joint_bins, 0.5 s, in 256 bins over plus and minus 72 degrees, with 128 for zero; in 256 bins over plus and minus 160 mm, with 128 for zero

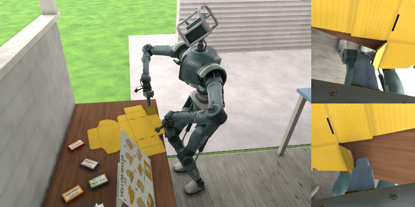R joints 79 52 -112 120 75 -50 68, 341 -138 825, -1 32 -95, 3 -95 -32, 0. L joints 79 68 -114 121 80 -49 54, 330 223 820, 0 -31 -95, 3 -95 31, 0. Torso joints 413. Base. Camera 741 1298 1839, -25 -79 -56, -95 30 0

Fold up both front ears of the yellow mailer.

129 116 133 130 126 124 142 0 129 117 133 133 124 124 145 1 128 128 128 128
